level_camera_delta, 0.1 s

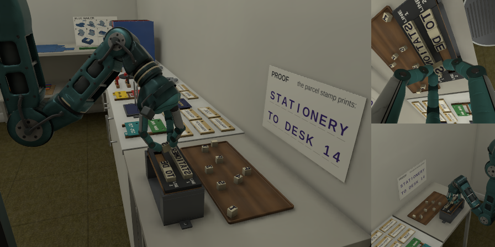R -38 304 608, 19 98 7, -78 10 62, 14, tips 0 -9 152, 25 14 154, -7 4 152. Base. Camera 1173, 0 39 92, 100 0 0

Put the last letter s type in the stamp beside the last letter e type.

R492515488499506500486t500502500i494497498m504497498 B500500500
